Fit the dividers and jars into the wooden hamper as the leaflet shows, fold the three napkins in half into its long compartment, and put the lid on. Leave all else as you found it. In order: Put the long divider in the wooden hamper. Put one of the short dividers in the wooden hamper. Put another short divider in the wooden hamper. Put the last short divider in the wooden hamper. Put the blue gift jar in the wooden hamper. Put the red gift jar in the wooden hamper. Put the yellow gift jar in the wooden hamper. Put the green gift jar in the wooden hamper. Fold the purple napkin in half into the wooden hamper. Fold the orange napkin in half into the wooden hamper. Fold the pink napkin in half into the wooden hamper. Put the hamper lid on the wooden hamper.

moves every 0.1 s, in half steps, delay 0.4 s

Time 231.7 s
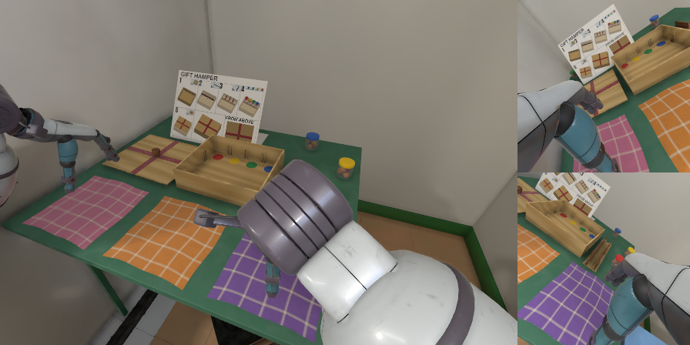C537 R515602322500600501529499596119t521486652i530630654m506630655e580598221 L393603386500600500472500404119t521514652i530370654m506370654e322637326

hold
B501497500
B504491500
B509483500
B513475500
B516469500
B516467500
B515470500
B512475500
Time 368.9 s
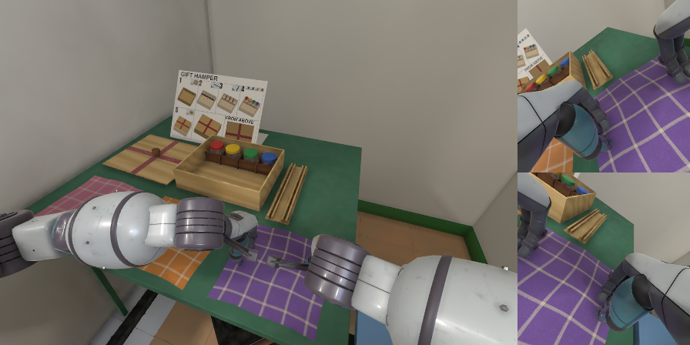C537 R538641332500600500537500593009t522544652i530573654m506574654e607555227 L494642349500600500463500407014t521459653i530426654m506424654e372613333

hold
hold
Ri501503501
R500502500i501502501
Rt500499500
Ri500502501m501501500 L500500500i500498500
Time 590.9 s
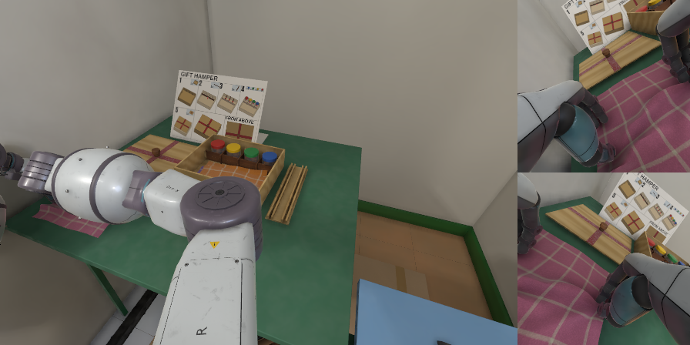C537 R396641388501600501538498592000t522552651i530567654m506564652e491576315 L349642403501600503467503406043t521474654i530411655m506411655e343653287

R500498500 Lt500498500m500501500
R500494500 L498500501t501490498i500506499m500503499e505504502
R498490501 L500498500t501482497i500510498m500505499
R499484503 L501494502t501483496i500510497m500506498
R499480503 L502488503t499506502i500496501m500499501
R498476501 L499486503t499512503
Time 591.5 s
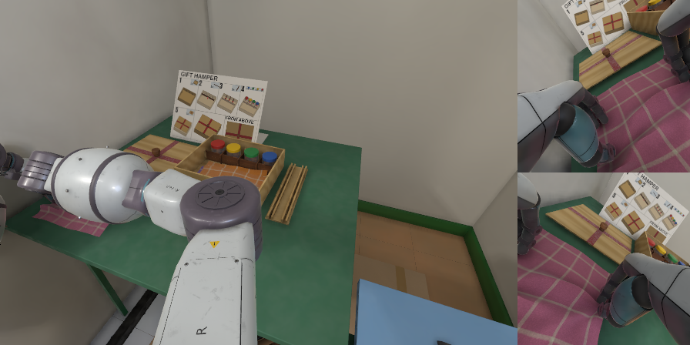C537 R396641388501600501538499592000t521552651i529567654m506564652e491576315 L349642403501600502467503406041t522473653i530413655m506412654e343653287

R497476499 L501488502
R498474501 L499494503
R497474502 L502498503t500502500
R497476502 L502500503
R497480502
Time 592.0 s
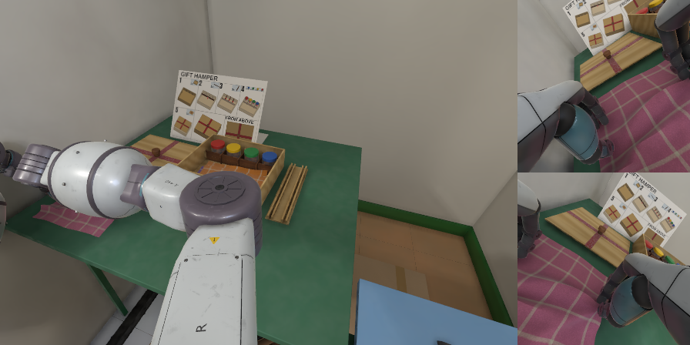C537 R396637388501600501538499592000t521552651i529567654m506564652e491574315 L349640404501600503467503406031t522466653i530416654m506414654e344653289

R498484501 L501502502
R498484501
R498488501 L501500502
hold
R498498501
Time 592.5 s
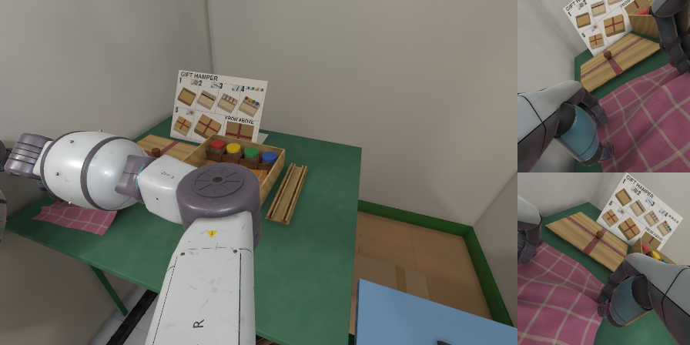C537 R395631389501600501538499593000t521552651i529567654m506564652e490570315 L350639404501600503467503406037t521471653i530414655m506413655e343652290

hold
hold
hold
hold
hold
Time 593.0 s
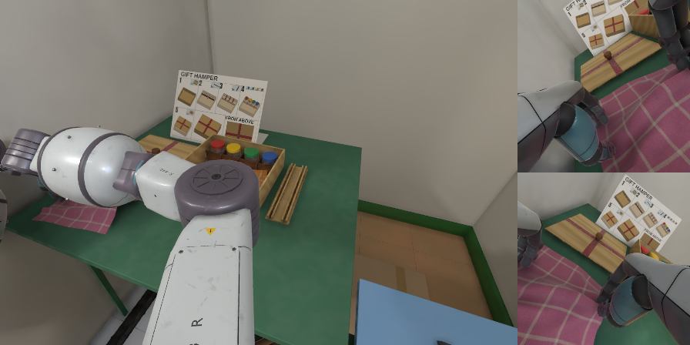C537 R395629389501600501538499592000t521552651i529567654m506564652e490569315 L350639404501600503467503406037t521471653i530414655m506413655e344652290

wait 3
R500496500
R500494500 L502498499
R498488501
R498484501 L503498496
R497478502 L503498496
R496476500 L503498496
R496476500 L503498498
R498478501 L503500498
R498482501 L503500498
